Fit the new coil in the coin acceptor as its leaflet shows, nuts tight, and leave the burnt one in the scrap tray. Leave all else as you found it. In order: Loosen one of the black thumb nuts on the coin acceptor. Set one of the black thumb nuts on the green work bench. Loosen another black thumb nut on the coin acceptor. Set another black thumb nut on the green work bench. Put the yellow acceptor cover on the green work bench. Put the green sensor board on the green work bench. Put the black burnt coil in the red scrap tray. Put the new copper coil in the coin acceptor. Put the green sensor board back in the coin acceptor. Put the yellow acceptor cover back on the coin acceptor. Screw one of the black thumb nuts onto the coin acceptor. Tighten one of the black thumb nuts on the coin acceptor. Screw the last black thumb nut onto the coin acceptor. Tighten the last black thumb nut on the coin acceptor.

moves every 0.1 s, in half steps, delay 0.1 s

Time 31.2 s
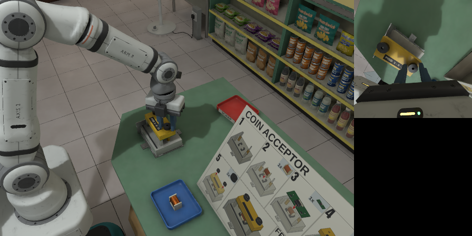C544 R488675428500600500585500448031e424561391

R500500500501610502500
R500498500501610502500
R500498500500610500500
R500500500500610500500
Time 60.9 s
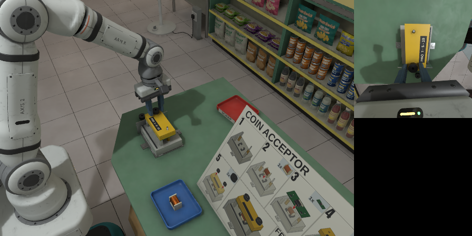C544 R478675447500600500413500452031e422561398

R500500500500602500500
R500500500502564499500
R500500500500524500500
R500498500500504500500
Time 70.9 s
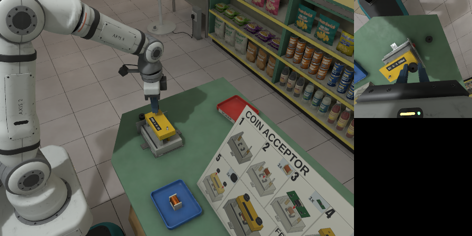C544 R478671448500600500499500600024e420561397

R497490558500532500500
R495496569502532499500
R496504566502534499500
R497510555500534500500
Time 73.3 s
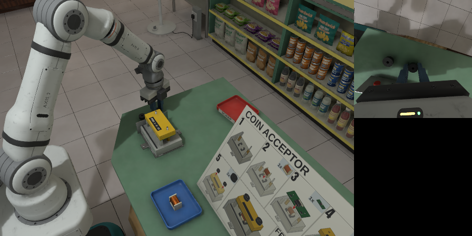C544 R476698472500600500565500576024e434574420

hold
hold
hold
hold
R500474500
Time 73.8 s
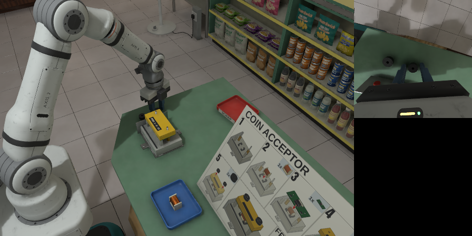C544 R476698472500600500565500576036e434574421

R500444500
R499420498502502499500
R501408494500506500500
R503408475500514500500
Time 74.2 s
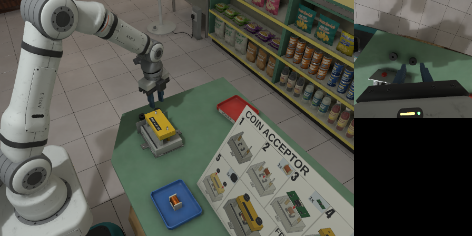C544 R476682472501600501567499575036e428569414

R506420449500522500534
R511448423500524500500
R512478405498522501500
R513496396498520501500
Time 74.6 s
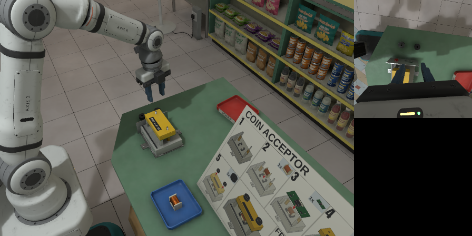C544 R478671459501600501577499564046e423563404

R514506398500520500500
R512526415500520500500
R508546438498520501500
R505548468497512500500
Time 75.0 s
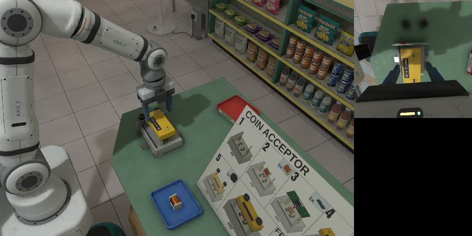C544 R481674439500600501586499551070e421560394

R501536489
R499520498
hold
hold
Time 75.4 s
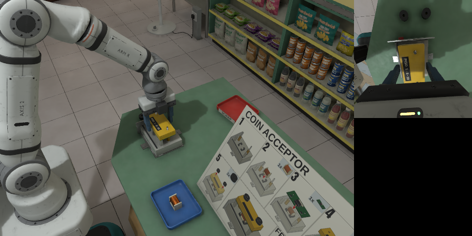C544 R481681437500600500587500549070e424561395

hold
R500500500500500500481
hold
hold
hold
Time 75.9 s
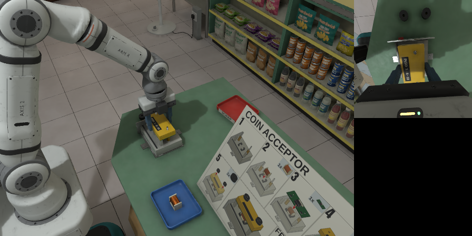C544 R481681437501600500587500549058e424561395

hold
R500498500
R500498500500500500492
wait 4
R500478500
R502456503
R513446520
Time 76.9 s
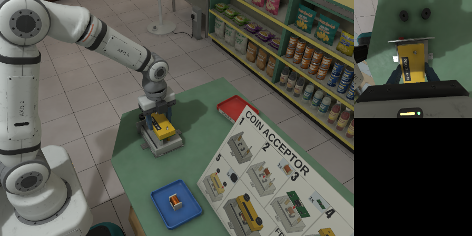C544 R481679437500600500587500549057e423561395

R526454543
R541472567
R551488582
R556498588
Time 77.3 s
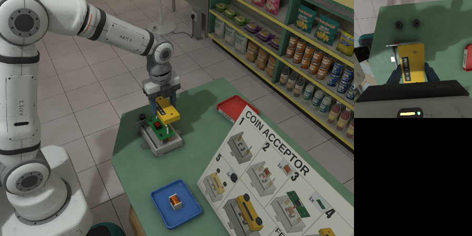C544 R487669445501600500587500549057e424562397

R555504587
R552520581
R546542573
R530572548
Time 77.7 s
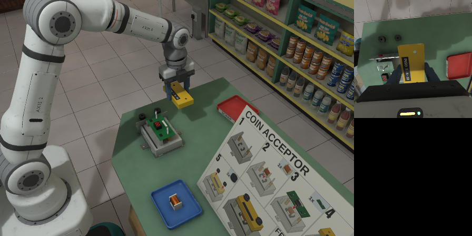C544 R498671464500600500587500549057e436570410

R514590522
R505592506
R500582500
R497560500
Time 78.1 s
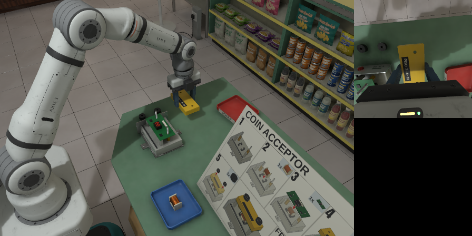C544 R503688471500600500587500549057e445579419

R499536498
R499516498
hold
hold
